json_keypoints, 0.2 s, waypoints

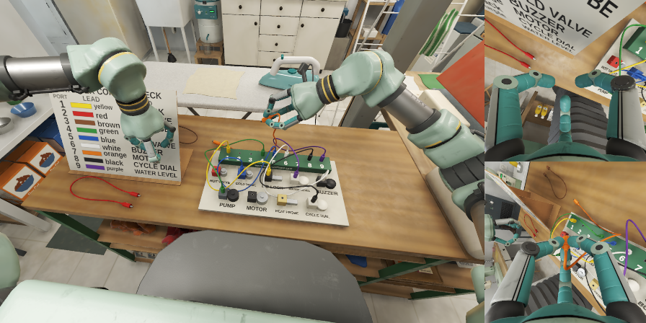R 553 -16 1053, 17 73 -66, -9 -66 -75, 7, tips 0 -10 146, 11 6 146, -10 6 147. L 435 288 998, 3 5 -100, 83 -56 0, 35, tips 0 25 132, 22 -13 132, -22 -13 133. Base. Camera 101 11 1406, 62 7 -78, 12 -99 0
{"right": {"points": [532.4, -103.2, 1132.3, 554.5, -6.8, 1063.0, 551.9, -24.5, 1042.8], "thumb": [0.0, -10.3, 146.4], "index": [10.6, 6.3, 146.5], "middle": [-10.1, 6.2, 146.6]}, "left": {"points": [431.4, 282.9, 1117.9, 457.2, 273.1, 998.0, 412.1, 303.8, 998.2], "thumb": [0.0, 25.1, 132.5], "index": [21.9, -12.8, 132.3], "middle": [-22.1, -12.7, 132.9]}, "base": [0.0, 0.0, 0.000]}

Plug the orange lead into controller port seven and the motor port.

{"right": {"points": [510.7, -139.7, 1097.1, 515.9, -37.4, 1030.1, 514.8, -71.0, 995.9], "thumb": [0.0, 16.0, 128.9], "index": [-21.6, -12.5, 119.9], "middle": [21.8, -12.4, 119.1]}, "left": {"points": [485.9, 223.3, 1129.6, 508.1, 208.5, 1009.5, 467.1, 243.9, 1009.7], "thumb": [0.0, 24.7, 132.9], "index": [22.0, -12.9, 132.2], "middle": [-21.8, -12.5, 132.8]}}
